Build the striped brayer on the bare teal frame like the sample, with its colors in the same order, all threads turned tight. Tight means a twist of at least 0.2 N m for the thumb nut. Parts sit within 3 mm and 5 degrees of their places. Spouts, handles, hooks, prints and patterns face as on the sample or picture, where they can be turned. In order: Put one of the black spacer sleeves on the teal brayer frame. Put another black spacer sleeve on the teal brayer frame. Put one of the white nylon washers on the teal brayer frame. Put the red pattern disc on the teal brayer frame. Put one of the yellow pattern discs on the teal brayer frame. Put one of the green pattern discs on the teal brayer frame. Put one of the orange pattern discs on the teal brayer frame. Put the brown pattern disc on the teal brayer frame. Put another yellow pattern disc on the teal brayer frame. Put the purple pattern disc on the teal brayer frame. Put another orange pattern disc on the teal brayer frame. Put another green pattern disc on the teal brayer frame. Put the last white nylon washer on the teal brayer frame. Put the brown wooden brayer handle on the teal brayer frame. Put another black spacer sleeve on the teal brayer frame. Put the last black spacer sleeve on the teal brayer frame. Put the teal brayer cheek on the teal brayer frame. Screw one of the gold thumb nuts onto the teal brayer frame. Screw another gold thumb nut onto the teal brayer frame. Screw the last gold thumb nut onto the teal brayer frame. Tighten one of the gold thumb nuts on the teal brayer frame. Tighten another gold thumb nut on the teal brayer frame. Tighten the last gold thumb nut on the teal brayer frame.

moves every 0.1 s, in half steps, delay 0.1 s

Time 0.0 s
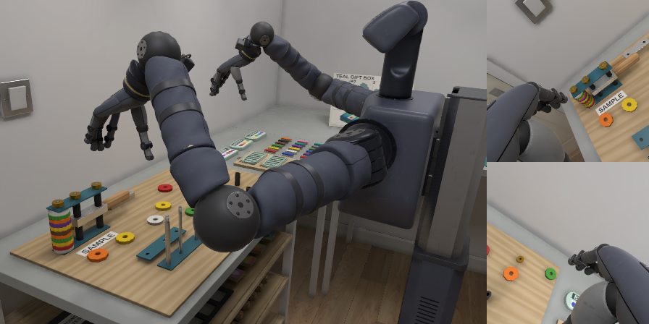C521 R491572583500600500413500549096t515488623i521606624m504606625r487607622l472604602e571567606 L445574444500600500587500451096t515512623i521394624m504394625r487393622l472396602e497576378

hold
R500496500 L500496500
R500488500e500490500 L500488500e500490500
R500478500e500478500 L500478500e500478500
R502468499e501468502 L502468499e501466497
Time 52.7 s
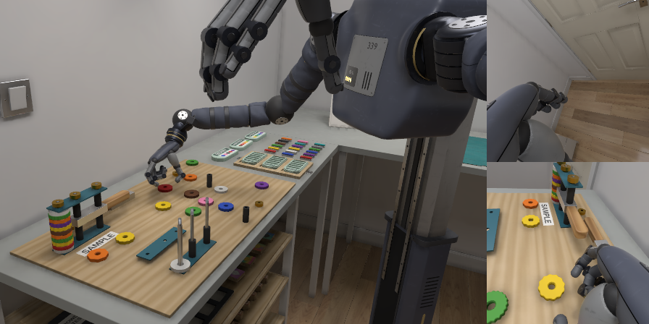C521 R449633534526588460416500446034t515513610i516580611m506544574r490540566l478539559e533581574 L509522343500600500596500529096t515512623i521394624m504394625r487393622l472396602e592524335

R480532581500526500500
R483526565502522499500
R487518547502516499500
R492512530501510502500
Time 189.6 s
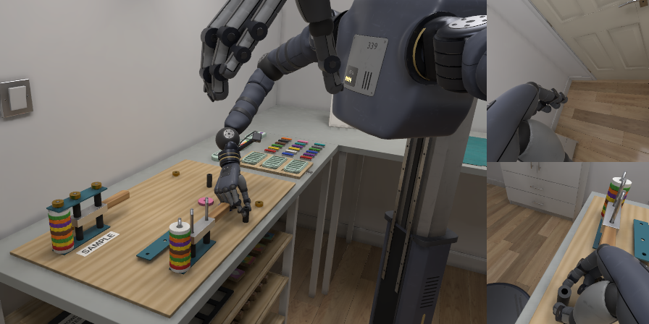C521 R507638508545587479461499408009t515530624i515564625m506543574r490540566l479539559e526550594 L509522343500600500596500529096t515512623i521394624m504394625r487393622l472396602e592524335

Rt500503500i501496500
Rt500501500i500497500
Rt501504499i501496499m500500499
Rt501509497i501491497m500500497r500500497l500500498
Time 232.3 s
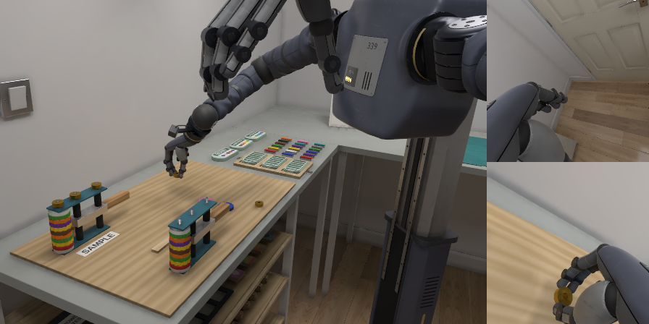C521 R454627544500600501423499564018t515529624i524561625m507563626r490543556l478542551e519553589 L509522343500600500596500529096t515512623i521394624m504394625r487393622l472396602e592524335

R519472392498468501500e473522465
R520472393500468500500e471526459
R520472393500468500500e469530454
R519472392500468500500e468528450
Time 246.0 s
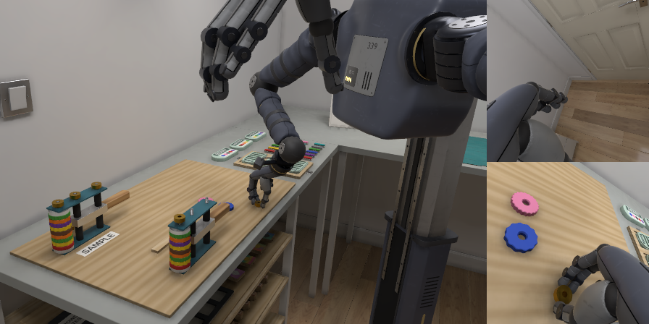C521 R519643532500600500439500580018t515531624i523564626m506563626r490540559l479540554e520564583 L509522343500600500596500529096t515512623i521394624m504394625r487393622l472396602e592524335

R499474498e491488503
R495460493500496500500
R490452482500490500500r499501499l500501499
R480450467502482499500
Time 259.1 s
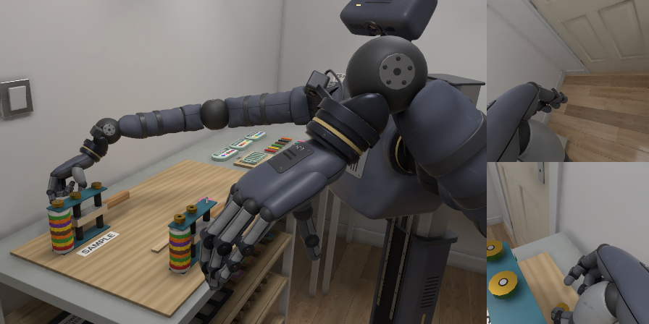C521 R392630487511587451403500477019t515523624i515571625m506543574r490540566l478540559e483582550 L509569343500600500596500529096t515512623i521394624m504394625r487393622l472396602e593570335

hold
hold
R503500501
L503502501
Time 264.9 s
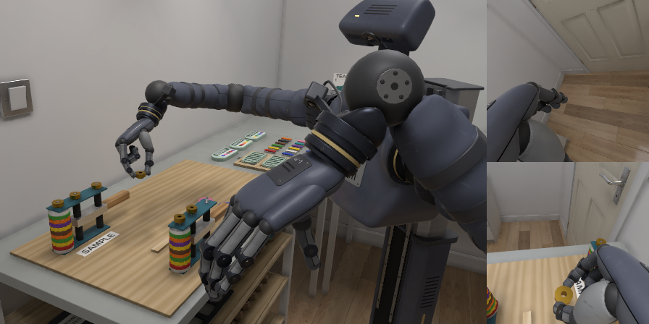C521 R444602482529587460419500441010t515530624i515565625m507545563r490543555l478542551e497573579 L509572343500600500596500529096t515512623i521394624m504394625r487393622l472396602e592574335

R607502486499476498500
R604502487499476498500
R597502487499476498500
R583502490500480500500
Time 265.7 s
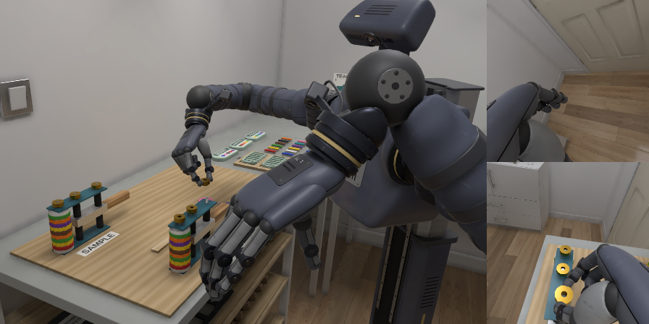C521 R482604477540587470440500420010t515531623i515565625m507545563r490543555l478542551e504574586 L509572343500600500596500529096t515512623i521394624m504394625r487393622l472396602e592574335

hold
R500502500
R500500500
hold
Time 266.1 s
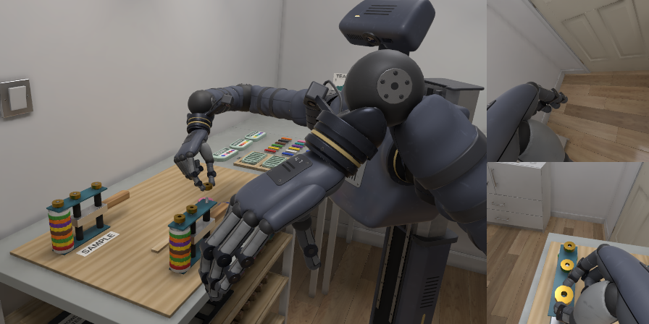C521 R482606477540587470441500420010t515531623i515565625m507545563r490543555l478542551e504575586 L509572343500600500596500529096t515512623i521394624m504394625r487393622l472396602e592574335

R500502500
R500504500
R500508500
R500508500
R500508500
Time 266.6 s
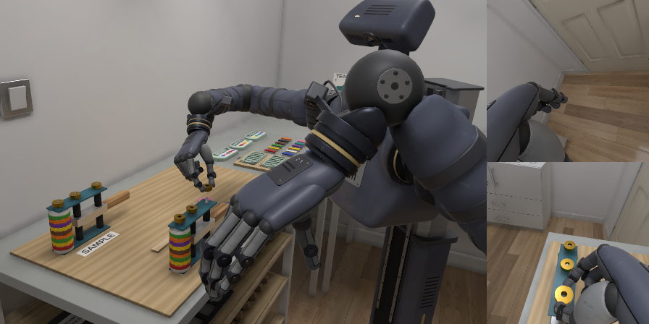C521 R482607477540587470441500420010t515531623i515565625m507545563r490543555l478542551e504575586 L509572343500600500596500529096t515512623i521394624m504394625r487393622l472396602e592574335

R500508500
R500508500
R500508500
R500510500
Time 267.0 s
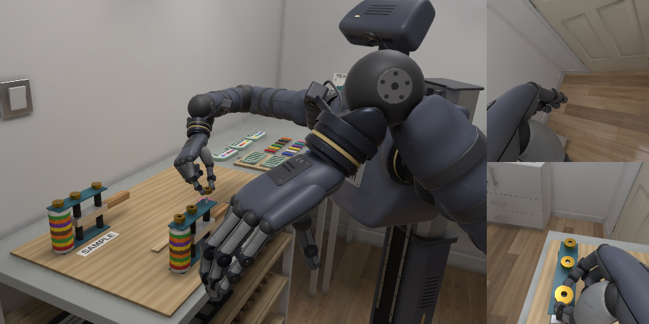C521 R482609477540587470441500420010t515531623i515565625m507545563r490543555l478542551e504576586 L509572343500600500596500529096t515512623i521394624m504394625r487393622l472396602e592574335

R500510500e500496500
R500510500
R500510500
R500512500
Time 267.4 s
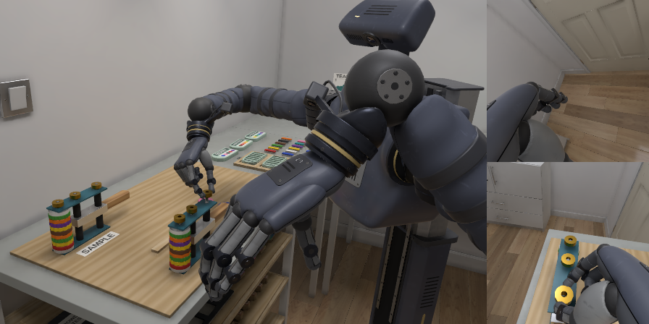C521 R482611477540587470440500420010t515531623i515565625m507545563r490543555l478542551e504576586 L509572343500600500596500529096t515512623i521394624m504394625r487393622l472396602e592574335

R500512500
R500508500
hold
hold
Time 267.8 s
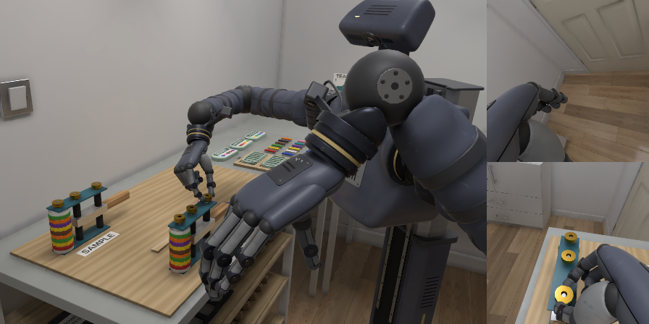C521 R482613477540587470441500420010t515531623i515565625m507545563r490543555l478542551e504576586 L509572343500600500596500529096t515512623i521394624m504394625r487393622l472396602e592574335

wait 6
Rt501505499i501494499
Rt501500500i500499500
Rt500499500i500501500
Rt500497500i500503500
hold
hold
Rt500497500m500499504r500498504l501498503
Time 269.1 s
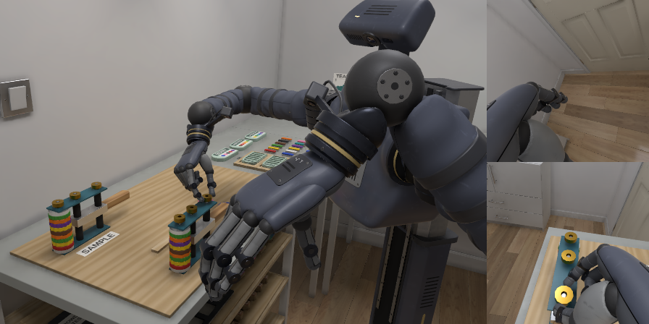C521 R482613477540587470440500420015t515527624i515569625m507545563r490543555l478542551e504576586 L509572343500600500596500529096t515512623i521394624m504394625r487393622l472396602e592574335

Rm500499507l500499503
Rt500497500i500501500m500498507r500498507l500499503
Rm500500506r500500504l501497503
R501494502m500500504r500500504l501498504
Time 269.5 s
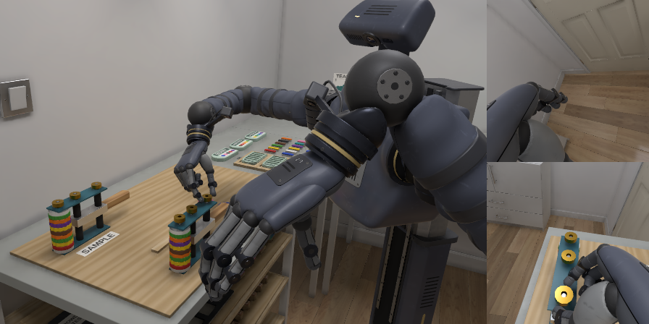C521 R482613477540587470440500420017t515524624i515570625m507543570r490541561l478541554e504576586 L509572343500600500596500529096t515512623i521394624m504394625r487393622l472396602e592574335

R503482501
R502476499m499500502r500500502
R500478500r500500502l501500502
R500484500
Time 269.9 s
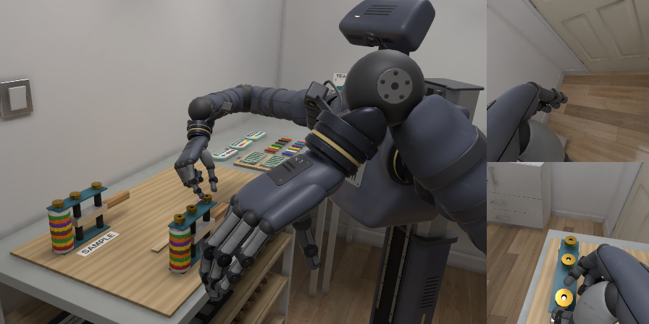C521 R483610477540587470440500420018t515524624i515570625m506543574r490541565l479539558e504576587 L509572343500600500596500529096t515512623i521394624m504394625r487393622l472396602e592574335

Rt500500501r500499501
R500498500l500500501
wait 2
R500498500 L500498500
R500490500e500488500 L500490500e502490499
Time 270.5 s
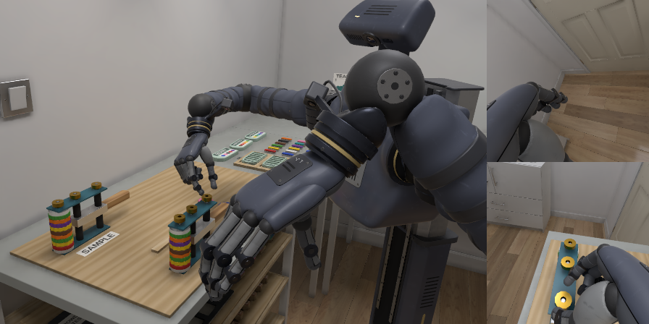C521 R482608477540587470441500420018t515524625i515570625m506543574r490540566l479539560e504575586 L509572343500600500596500529096t515512623i521394624m504394625r487393622l472396602e592574335

R500480500e500478500 L500480500e502478499
R500470500e500470500 L500472500e502470499
R500462500e500466500 L501464502e496468501
R500454500e500458500 L501454502e496460499
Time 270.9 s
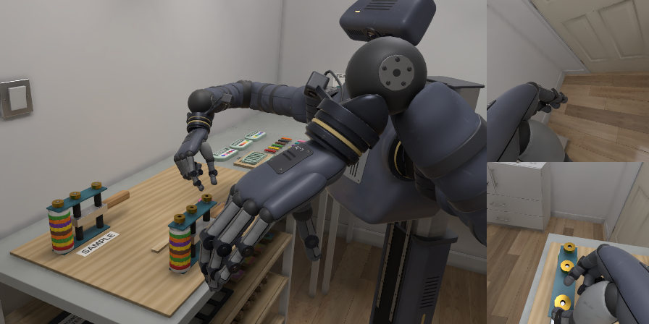C521 R482604477540587470441500420018t515524625i515570625m506543574r490540566l479539560e504571586 L509568343500600500596500529096t515512623i521394624m504394625r487393622l472396602e592570335

R500454500e500458500 L500452500e496458499
R501458502e500460500 L502456499e498460501
R500458500e500460500 L500458500e498460501
R500458500e500456500 L500458500e500456500
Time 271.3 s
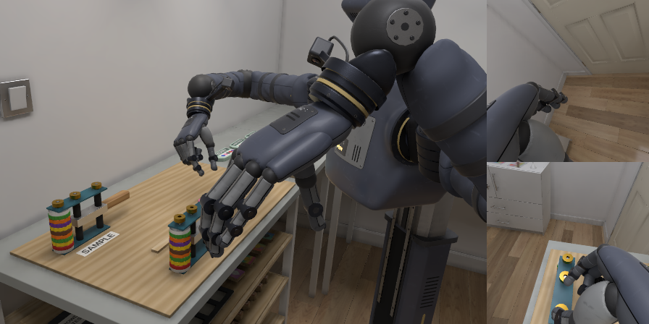C521 R482595477540587470440500420018t515524625i515570625m506543574r490540566l479539560e504562586 L509558343500600500596500529096t515512623i521394624m504394625r487393622l472396602e591562335

R500458500e500456500 L500456500e500456500
R500456500e500458500 L500456500e500458500
R500454500e500456500 L500456500e500456500
R500456500e500456500 L500456500e502454499
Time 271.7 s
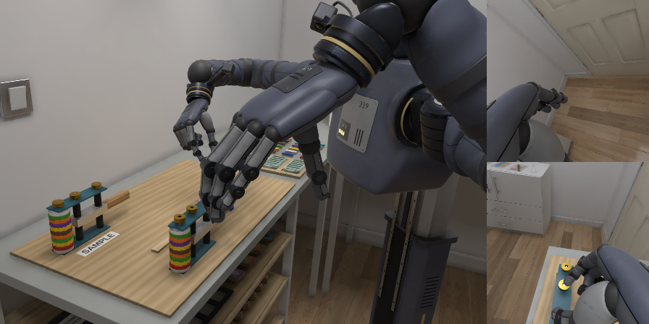C521 R482585477540587470440500420018t515524625i515570625m506543574r490540566l479539560e504553586 L509549343500600500596500529096t515512623i521394624m504394625r487393622l472396602e591553335

R501458502e500458500 L500458500e501456502
R501458502e501458502 L500456500e503456501
R500456500e500454500 L501456502e500456500
R500456500e500454500 L502454499e500456500
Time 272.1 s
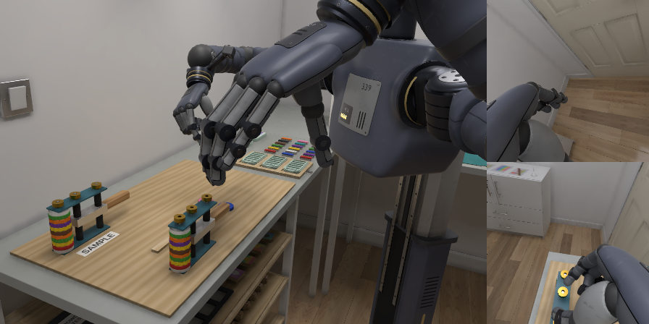C521 R482576477540587470440500420018t515524625i515570625m506543574r490540566l479539560e504544586 L509540343500600500596500529096t515512623i521394624m504394625r487393622l472396602e591543335

R500456500e500456500 L500456500e500456500
R500456500e500456500 L500458500e502456499
R500460500e500460500 L500462500e502460499
R500464500e500464500 L500464500e500464500
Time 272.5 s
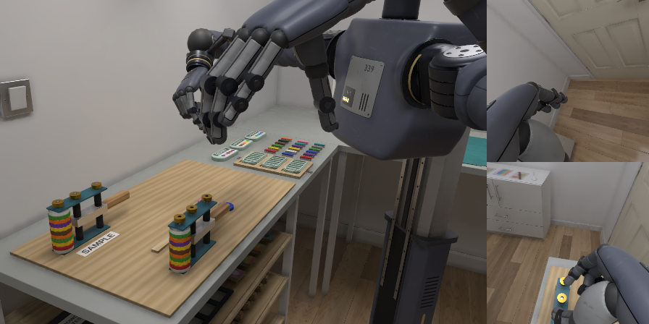C521 R482567477540587470441500420018t515524625i515570625m506543574r490540566l479539560e504534586 L509530343500600500596500529096t515512623i521394624m504394625r487393622l472396602e591534335

R500462500e500464500 L500462500e498464501
R500460500e500460500 L500460500e500458500
R500460500e500460500 L500460500e502458499
R502464499e500464500 L501462502e500464500
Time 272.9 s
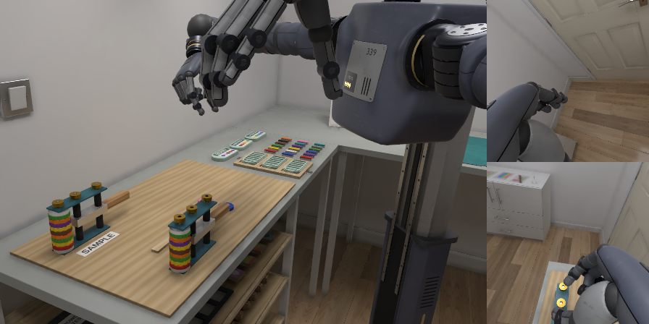C521 R482558477540587470440500420018t515524625i515570625m506543574r490540566l479539560e504526586 L509522343500600500596500529096t515512623i521394624m504394625r487393622l472396602e591526335

R502462499e500462500 L501462502e500462500
R500464500e501460502 L500466500e504460501
R500472500e503462501 L500472500e511460500
R501482502e503474501 L500482500e508474499
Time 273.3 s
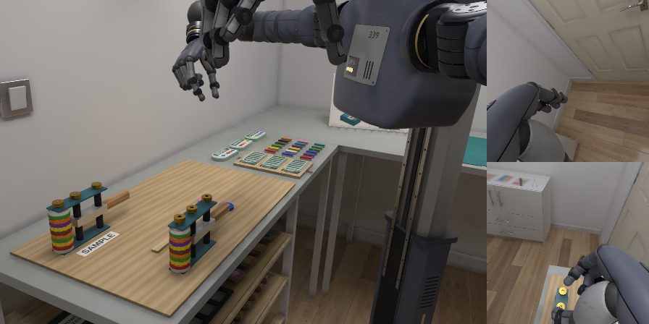C521 R482551477540587470441500420018t515524625i515570625m506543574r490540566l479539560e504518586 L509514343500600500596500529096t515512623i521394624m504394625r487393622l472396602e591517335

L502490499
R500498500
hold
hold
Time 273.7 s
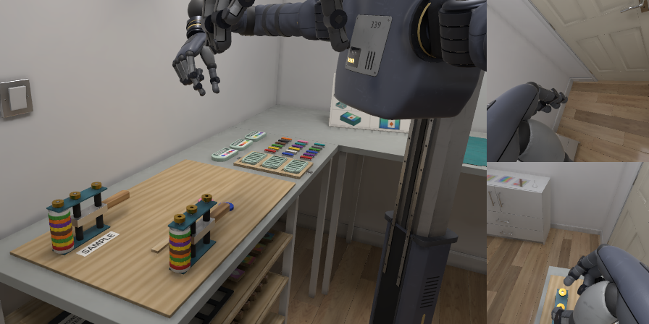C521 R483549477540587470440500420018t515524625i515570625m506543574r490540566l479539560e504515587 L509512343500600500596500529096t515512623i521394624m504394625r487393622l472396602e592514335

hold
hold
Lt514491502i501494498m500497500
Lt545464498i502482491m500486497r499494498l499499499
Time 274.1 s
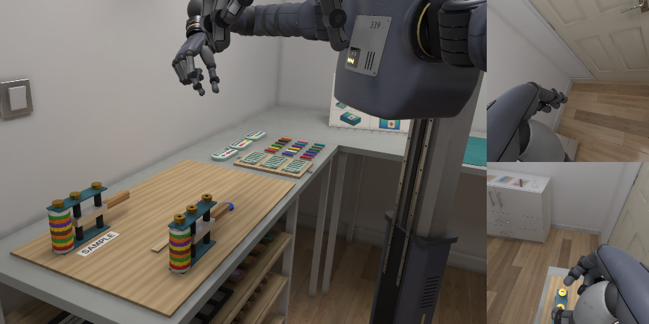C521 R482548477540587470440500420018t515524625i515570625m506543574r490540566l479539560e504515586 L509512343500600500596500529096t516512623i521394624m504394625r487393622l472396602e592514335

Lt559435481i504473484m500477494r498484493l497496498
Lt540415461i504470477m500466485r496470483l492489492
Lt500420454i503481484m500472484l490481483
Lt479448469m500480484r497481485l492487488
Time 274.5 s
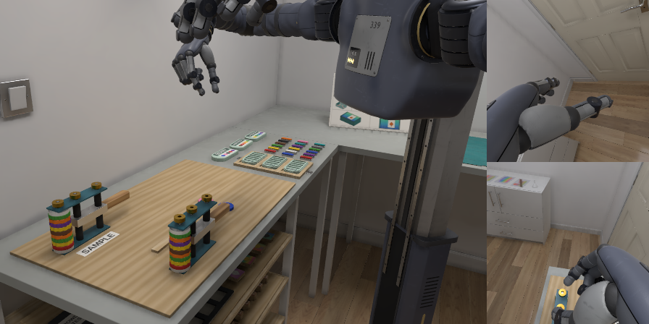C521 R482548477540587470441500420018t515524625i515570625m506543574r490540566l479539560e504515586 L509512343500600500596500529057t581434596i525363605m504361615r484369610l467389598e592514335

Lt482477487i501499498m501491492r498491491
Lt490494499i501502501m501503503r499495495l498500499
Lt494506509i502511510m500543522r501520515l500506505
Lt489513515i502521516m500594507r505575518l505541517
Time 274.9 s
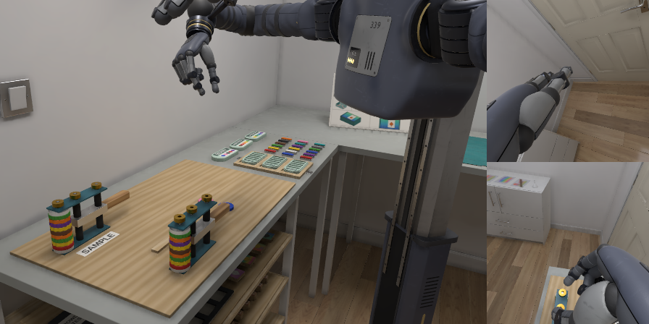C521 R482548477540587470441500420018t515524625i515570625m506543574r490540566l479539560e504515586 L509512343500600500596500529027t558399577i527361601m505353609r482357599l461381589e592514335

Lt482519515i502525517m501599460r507602481l514575498
L500500500t478515509m501560439r506576443l516572463
Lt486510504i500509504m501516455r503530448l505540453
Lt493503499i500505502l506507468
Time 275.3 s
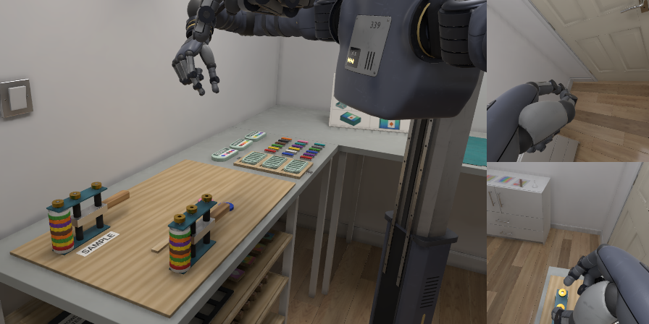C521 R482548477540587470441500420018t515524625i515570625m506543574r490540566l479539560e504515586 L509512343500600500596500529000t536418594i529387620m505460572r490463574l473463575e592514335

Lt499503500m500500496r500500494l503498489
Lt500502501r500499495l501499496
L497504503500502500500t500502501m500500499l500499498
L488514508502508499500
